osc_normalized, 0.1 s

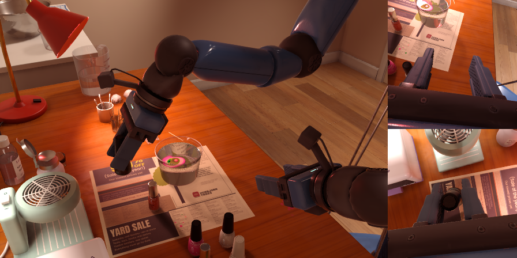R 715 -156 923, 55 -5 -84, -10 -100 -1, 30. L 459 3 903, 5 -86 -50, -100 -6 0, 56. Camera 827 424 1362, -36 -76 -55, -91 42 0

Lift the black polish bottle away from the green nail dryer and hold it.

[-0.146, 0.043, 0.005, 0.000, -0.033, 0.014, 0.54, 0.000, 0.000, 0.000, 0.000, 0.000, 0.000, -0.19]
